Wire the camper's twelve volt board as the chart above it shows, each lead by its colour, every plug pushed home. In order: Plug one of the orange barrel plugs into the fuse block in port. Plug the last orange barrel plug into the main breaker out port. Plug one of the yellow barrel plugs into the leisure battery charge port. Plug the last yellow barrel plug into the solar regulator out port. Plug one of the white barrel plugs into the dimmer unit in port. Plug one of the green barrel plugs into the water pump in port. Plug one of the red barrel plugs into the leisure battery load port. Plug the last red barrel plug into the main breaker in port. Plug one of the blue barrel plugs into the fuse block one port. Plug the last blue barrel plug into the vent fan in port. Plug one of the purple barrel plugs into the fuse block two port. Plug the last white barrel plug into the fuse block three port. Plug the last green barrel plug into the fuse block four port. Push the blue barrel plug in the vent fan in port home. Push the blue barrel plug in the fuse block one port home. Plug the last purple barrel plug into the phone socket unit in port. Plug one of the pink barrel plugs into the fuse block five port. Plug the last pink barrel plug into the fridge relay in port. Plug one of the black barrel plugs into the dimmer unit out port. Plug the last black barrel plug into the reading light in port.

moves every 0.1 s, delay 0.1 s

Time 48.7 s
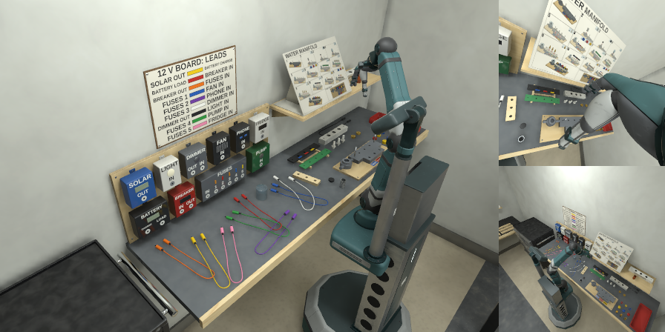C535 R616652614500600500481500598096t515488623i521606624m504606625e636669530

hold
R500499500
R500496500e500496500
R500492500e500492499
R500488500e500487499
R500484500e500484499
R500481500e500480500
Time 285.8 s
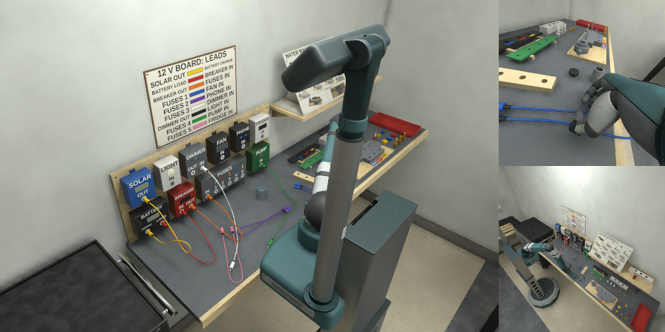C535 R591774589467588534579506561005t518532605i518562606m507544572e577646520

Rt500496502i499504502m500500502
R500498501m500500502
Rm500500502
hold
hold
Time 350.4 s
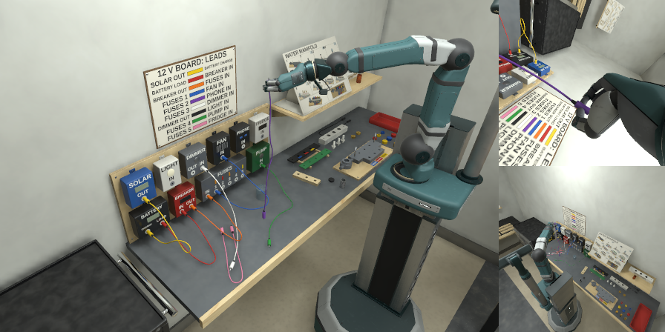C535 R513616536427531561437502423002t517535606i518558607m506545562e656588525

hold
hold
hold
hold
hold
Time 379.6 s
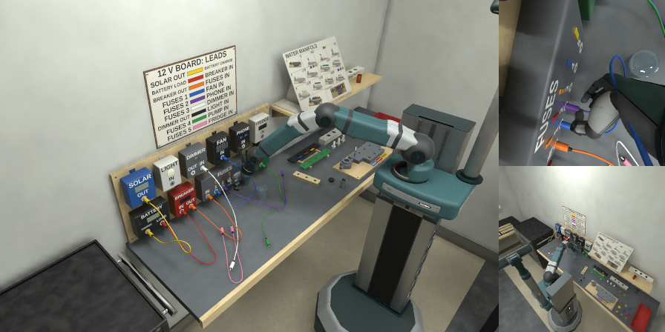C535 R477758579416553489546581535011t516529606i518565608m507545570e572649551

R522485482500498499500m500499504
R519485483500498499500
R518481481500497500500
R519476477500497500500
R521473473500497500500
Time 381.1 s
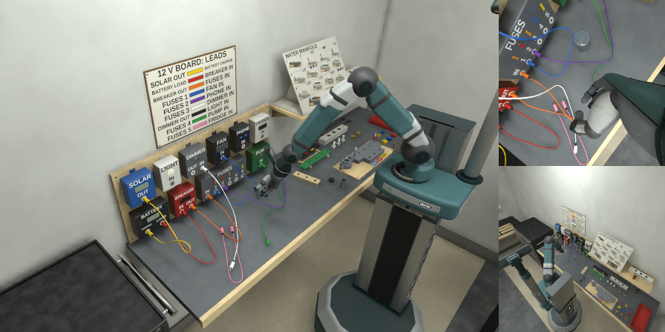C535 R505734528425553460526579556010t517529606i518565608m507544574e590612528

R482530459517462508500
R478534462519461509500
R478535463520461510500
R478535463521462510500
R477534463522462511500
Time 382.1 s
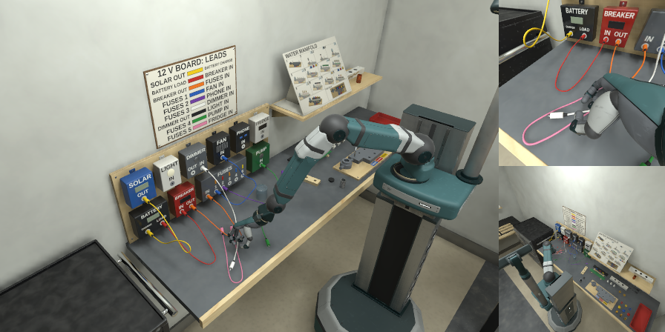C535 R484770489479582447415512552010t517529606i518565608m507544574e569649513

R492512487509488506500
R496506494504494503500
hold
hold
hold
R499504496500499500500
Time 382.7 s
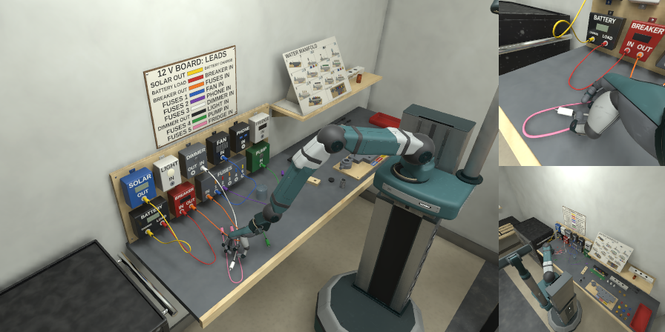C535 R483772487480584450411506546010t517529606i518565608m507544574e568654511

R498509491
R498513488500498500500
R498514488
R498513490500498500500
R498510493
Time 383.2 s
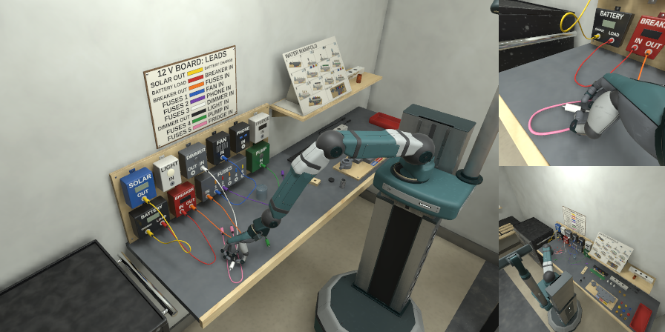C535 R482778482482584450410506543010t517529606i518565608m507544574e567661508

R500506497
hold
hold
hold
R501504498i499501502
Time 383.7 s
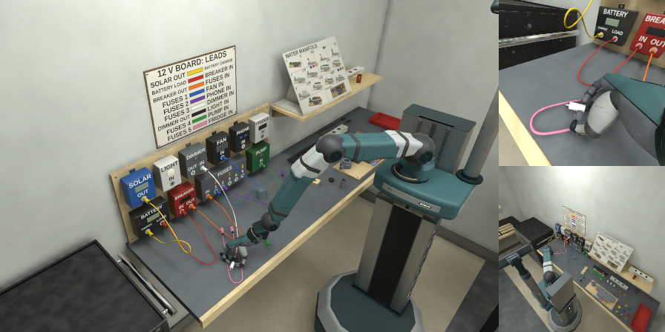C535 R482779481481584450410505543010t517529606i518564607m507544574e567662508

hold
Rt501505500i500497501
Ri500496501
hold
Rt500502500i500502501
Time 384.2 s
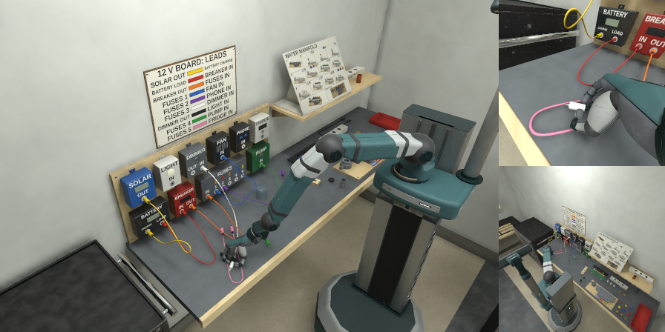C535 R481779481481584450410505543004t518533606i518562607m507544574e567662508

hold
Rt500498500i500500501
Rt500502498i500494499m500500499
Rt501509495i502489496m500500497
Rt502514492i503486493
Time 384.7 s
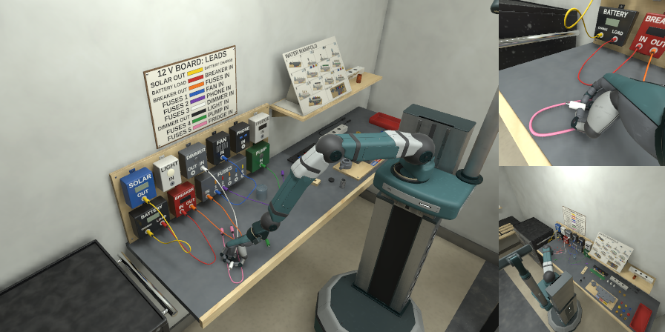C535 R481779481481584450410505543001t518535605i519560606m507544572e567662508

Ri502487494m500500497
R501499499m500500497
R501492499t501513493m500500497
R501486499i503487493m500500497
R500482499t500510495i502490495m500500497
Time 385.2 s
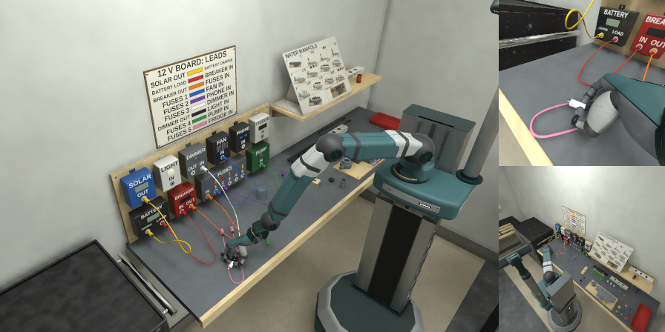C535 R482775481482584450410506542001t519536606i521559607m507544567e567659508

R501486500t500505497i501493497m500500497
R500492500i499494497m500500497
R500498500t500505497
Rt500506497m500501498
Rt500507497i501493497
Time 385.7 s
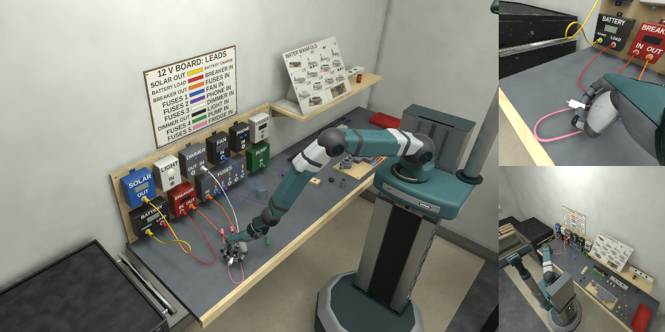C535 R482772481482584450410506543001t519535606i519559607m507544563e568656508

hold
Ri501492497
Rt500508496
Rt500509496i501492496
R504496503499501500500t500510495i501491495
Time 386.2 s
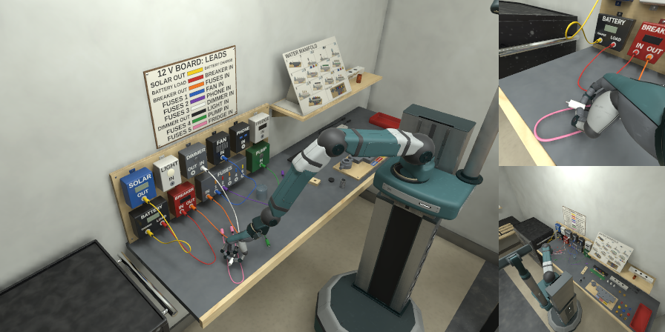C535 R482772481482584450410506543001t518535606i519559608m507545563e568656508

R509491507499502500500
R517482513497504499500
R525474519496507498500
R532466525494510496500t501511495i502490495
R534460529493512495500t501512494i502489494
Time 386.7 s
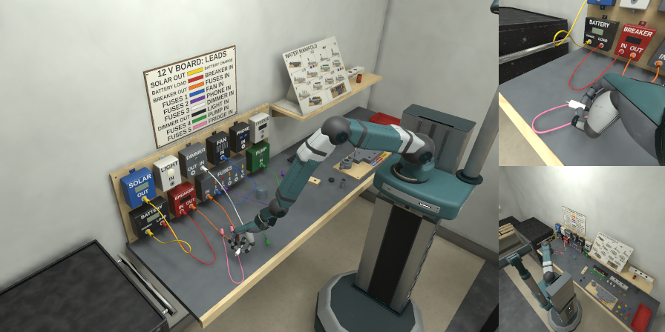C535 R492761489478582446415511551001t518535606i518559608m507545563e572640512

R532457532491516495500t501514493i503487493
R528455534489519494500t501515491i503486491
R522454536487522493500i502485491
R518453537486524492500
R516453538485526492500
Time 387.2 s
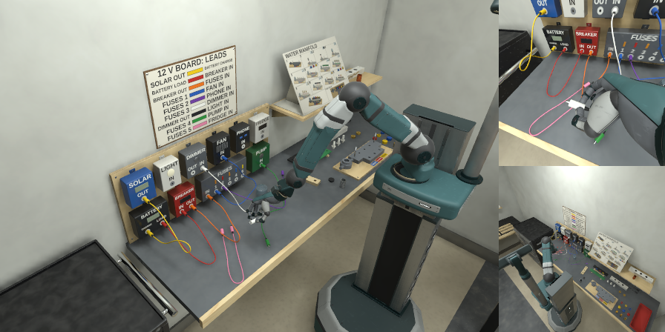C535 R506735508464571439444535575001t518536606i520559608m507545563e587616521

R515454540484528493500
R511463547483532493500
R506476554482535493500
R499492558482537493500
R494505560483537494500
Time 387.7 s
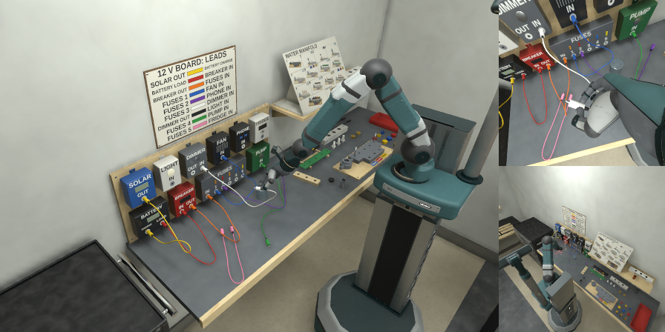C535 R509721534436558450498564577001t518536606i520559608m507545563e600604530

R491514560484536495500
R490517559485535496500
R490524552488530497500
R490531543490524497500
R489538532493517498500
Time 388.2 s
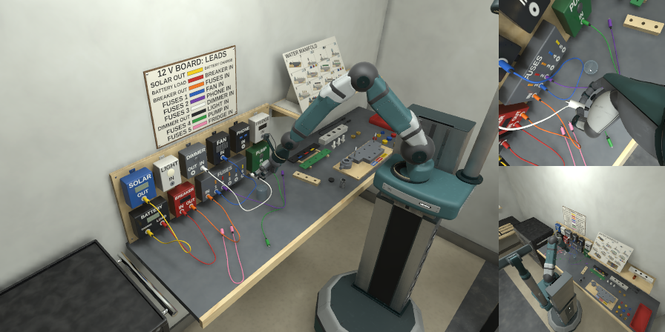C535 R502734561419554476537578550001t518536606i520559608m507545563e590614541

R488542523496511499500
R486545520498507500500
R482545521499505500500
R475542525499505500500
R469537530500504500500
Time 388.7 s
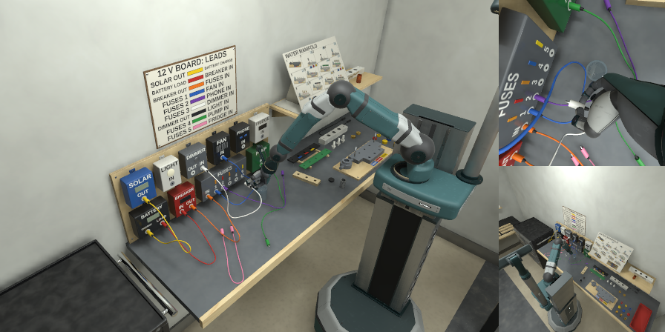C535 R494755571417554484543579542001t518536606i520559608m507545563e577634548

R470528530500503500500
R474519526500503501500
R481511519
R488506513
R494502507500501500500
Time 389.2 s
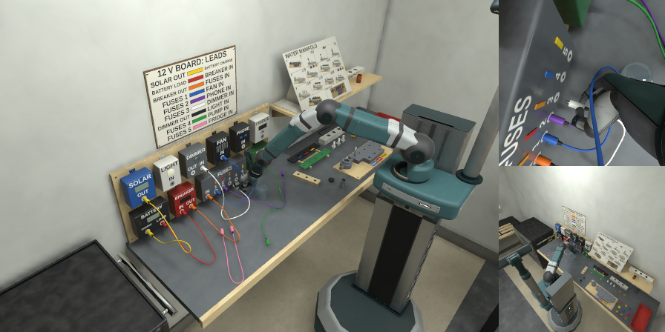C535 R481765583417554487545580541001t518536606i520559608m507545563e572652553

R498500503
hold
hold
hold
hold
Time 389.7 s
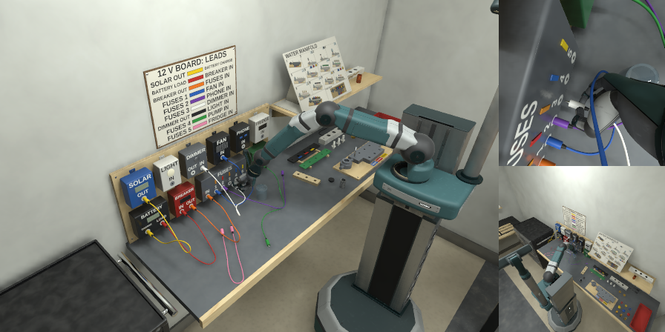C535 R481765584417554488545580540001t518536606i520559608m507545563e572652554

hold
hold
hold
hold
hold
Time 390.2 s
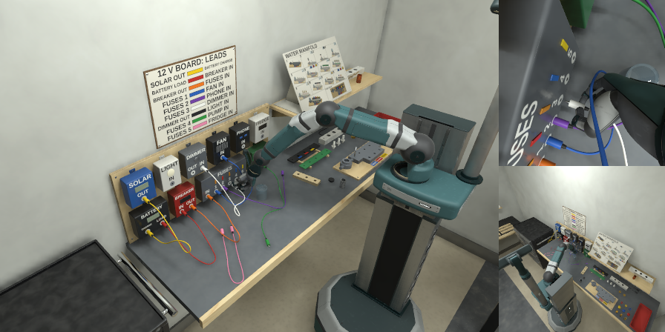C535 R481765584417554488545580540001t518536606i520559608m507545563e572652554

R499499501500499497500
R498499502499499494500
R497499503498499493500
R496499504498499494500
R496500504
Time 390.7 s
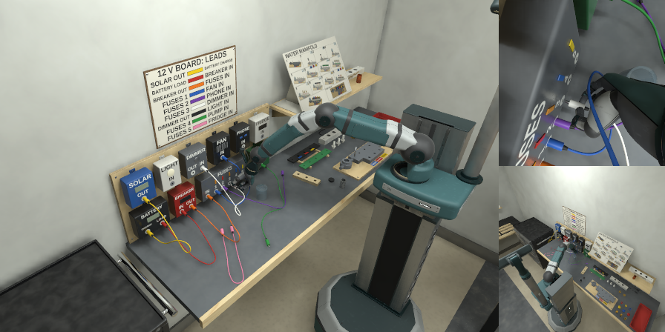C535 R480764585422561485552576539001t518536606i520559608m507545563e571655554

R496500504500500499500
R496499504
R496499504
hold
hold
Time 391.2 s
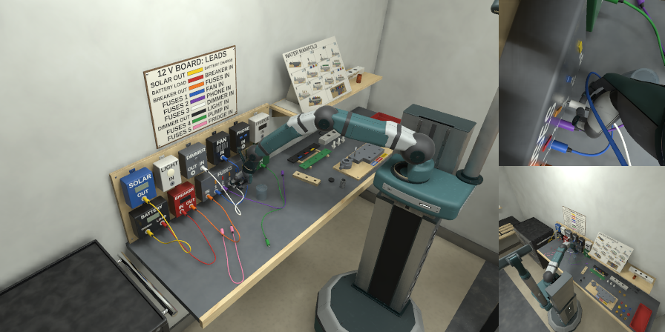C535 R478764586423561485552576539001t517536606i520559608m507545563e571658555

hold
hold
hold
R496500503500502502500
R495500504500503503500
R493500505500502503500
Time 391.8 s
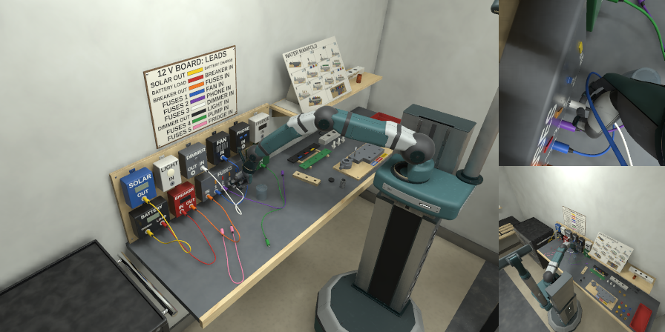C535 R478765587421560487552577538001t516536606i520559608m507545563e571658555

R492499506
R493499506500501501500
hold
hold
hold
hold
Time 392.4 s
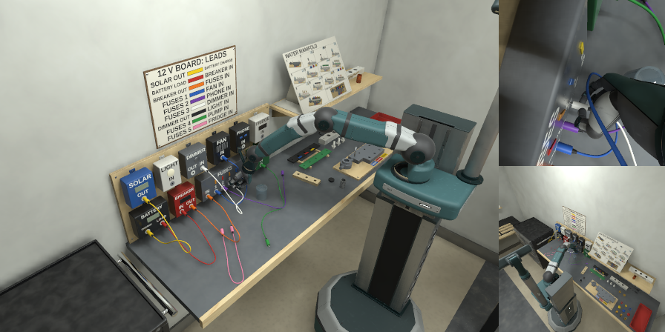C535 R477765587420559488551577537000t513537605i520559608m507545563e571659555

R495498504500502502500
R494498504500503504500
R494497505500503505500
R494497505500503504500
R494497505500502503500
hold
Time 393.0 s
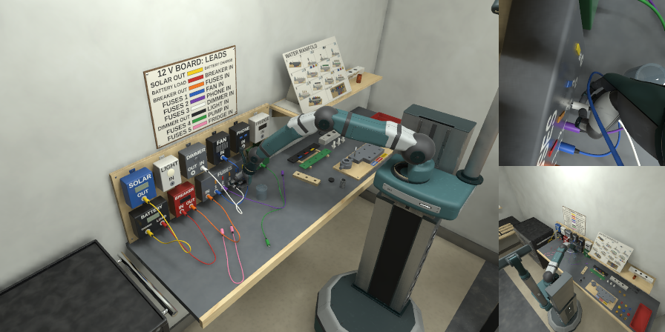C535 R477765588417555491549580534000t513537605i520559608m507545563e571658555

hold
R493497505
R492496506
hold
hold
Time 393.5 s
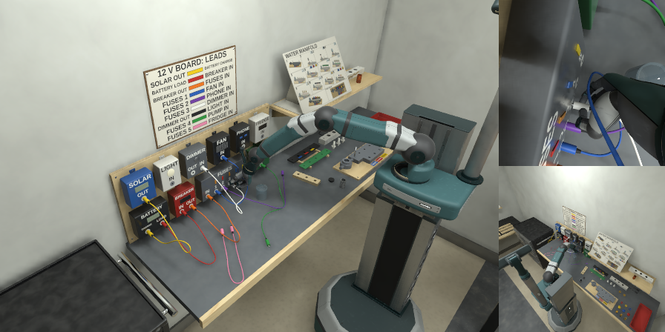C535 R476764588417554492549580534000t512537605i520559608m507545563e571658555

hold
R496497502
R498497501t506509496i500489494m500500502
R498497501t505500499i499497497m500499506
R498498500t504494502i499504500m500497509
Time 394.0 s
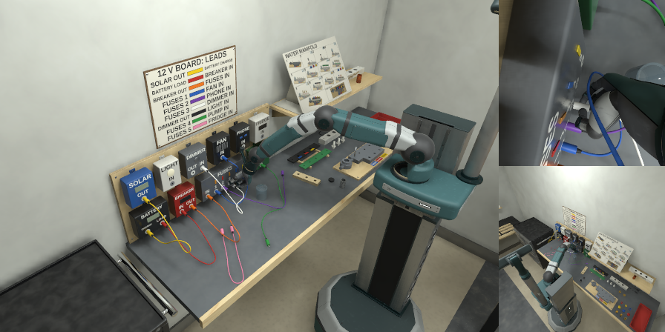C535 R477764588416554492549580534001t513536605i518559607m507544565e571657555

R500500499501500503500t504494502i499505500m500499508
R503503496502500506500t503494503i499505501m500501506
R507504494502500507500t501498500
R507503493502500507500i500501500
R504502495i500499500
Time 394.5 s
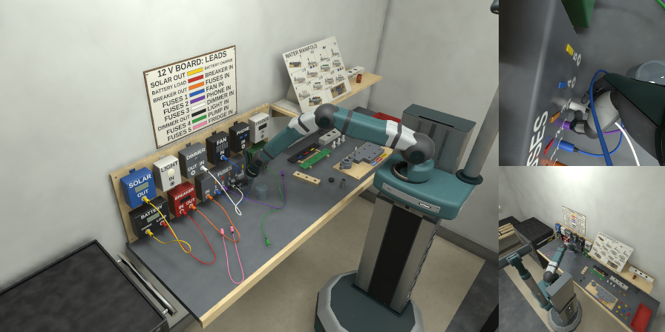C535 R478765586411546494541584537010t518530607i518565608m507544574e571654554

R502501499
hold
R500500500
hold
Rt500505500i501495500
hold
Rt500499500i500495500
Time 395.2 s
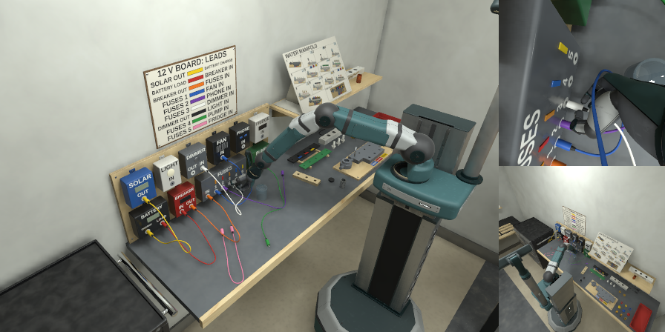C535 R478765586411545494540584537006t517532607i518561608m507544574e571654554

Ri500495500
Ri500495500
Rt500500499i500499499
Rt501507498i501495497m500500499
Rt501513495i502490494m500500497
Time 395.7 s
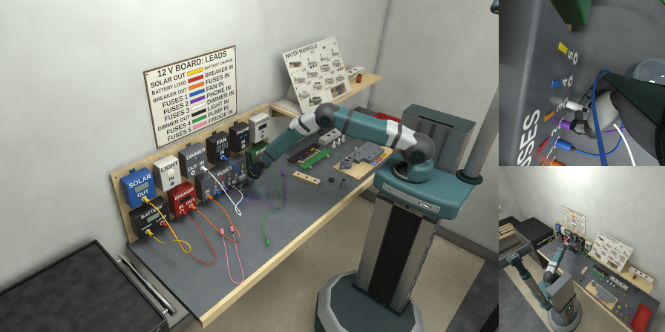C535 R478765586411545494540584537004t517531606i519556608m507544574e571654554

Rt502517492i503486491
Rt502516492i503486491m500500497
Ri503485491m500500497
Rm500500497
Rt502516491m500500497
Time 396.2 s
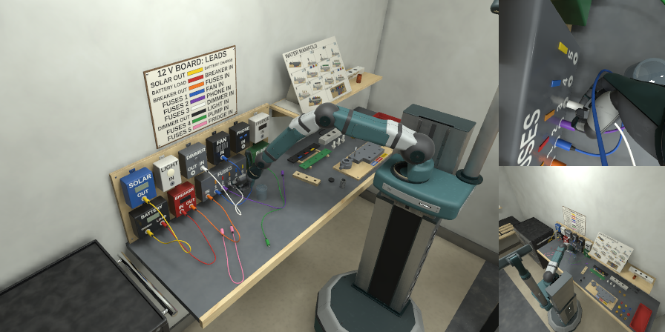C535 R478765586411545494540584537002t518533606i519556608m507544570e571654554

hold
Ri503484490m500500497
hold
Rm500500497
R500499501
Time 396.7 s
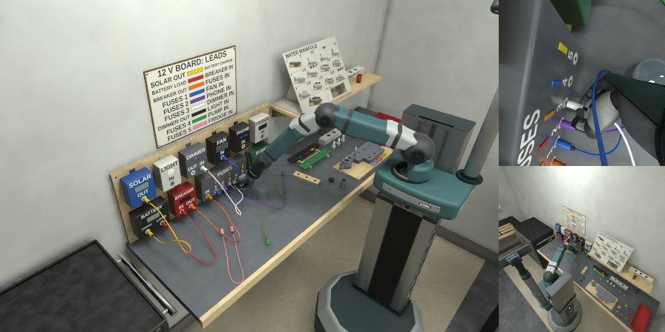C535 R478765586411545494540584537001t517534607i519556608m507544565e571654554

R499498503m500501498
R497497505500501500500
R495497507
R493498507
hold
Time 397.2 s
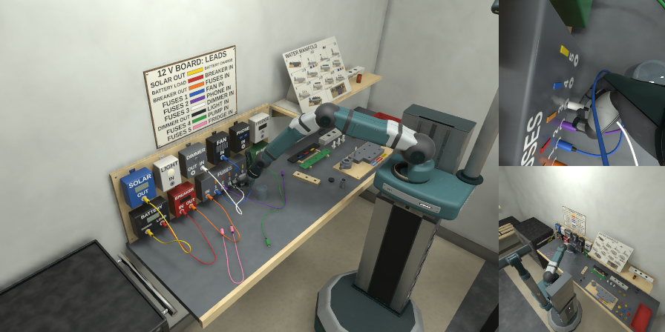C535 R478764587411546494541584537002t516534606i518556608m507545563e572655555

hold
hold
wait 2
R496498504
R495497504
hold
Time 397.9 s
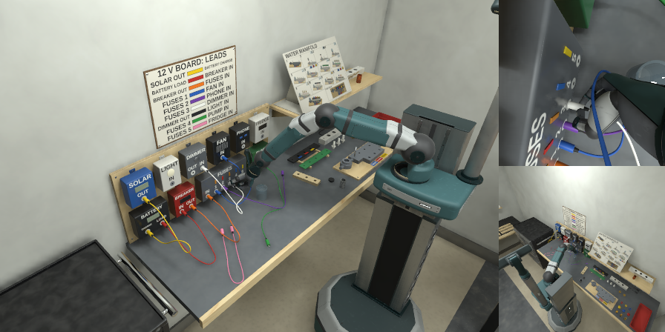C535 R478764587411546494541584537002t516534606i518556608m507545563e572655555

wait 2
R496498504t503513493i503486491
R497498503t502503498i501498496m500499504
R497498502t501491500i499513499m500498508
R499498502t500485500i498515499m499500507
R504497501500500500500t500485501i498517501m499500506
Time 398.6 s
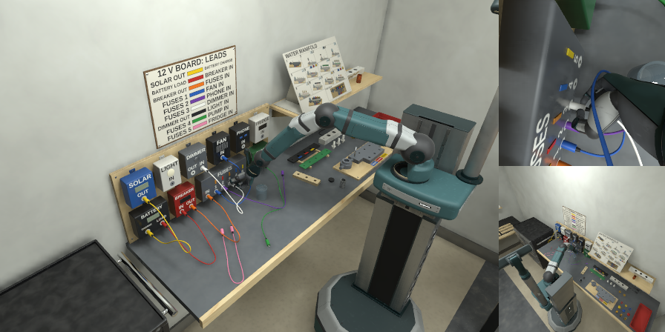C535 R478764589411545495540584537018t516523606i517569607m506544571e572655555

R509494501500501500500t500492500i499508500m500500504
R516488498t500498500
R523483495
R531477488
R535474483
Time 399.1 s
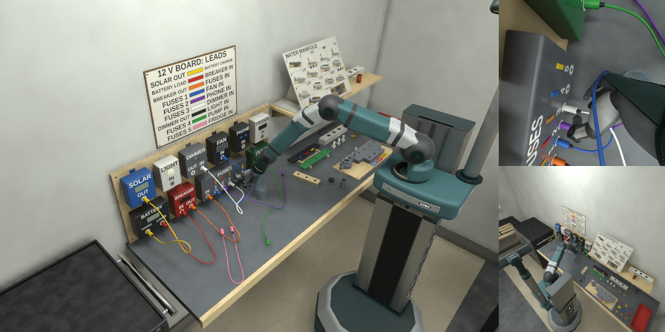C535 R489755585411545495540584536025t516519606i517575607m506544574e576642554

R535477486
R533484493500501500500
R531492504500503500500
R528497513500504499500
R524501519500505499500
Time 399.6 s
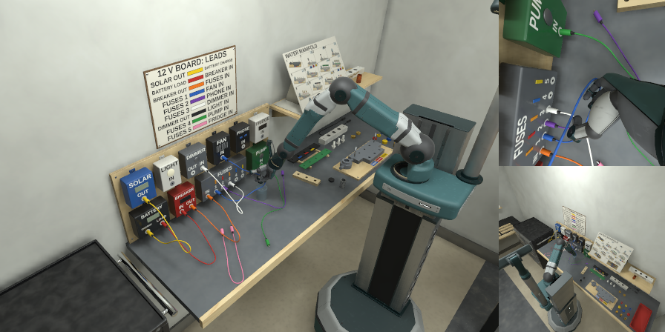C535 R505749585411545498542584535025t516519606i517574607m506544574e583628554

R519504522500505500500
R514505519500504500500
R510504513500503500500
R507502507
Ri499504501
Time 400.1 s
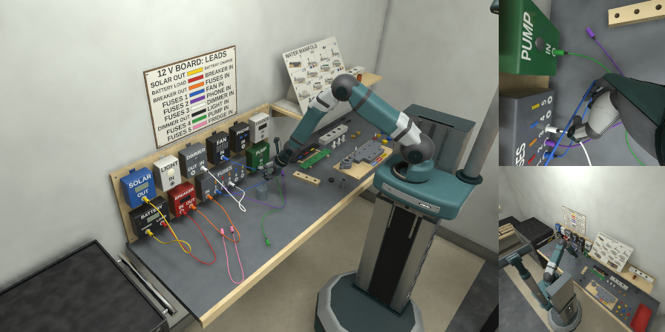C535 R510750593411544504543584532023t516519606i517571607m506544574e585628558

R504501502i499505501
Ri499506501
Ri499506500
hold
Ri499506499
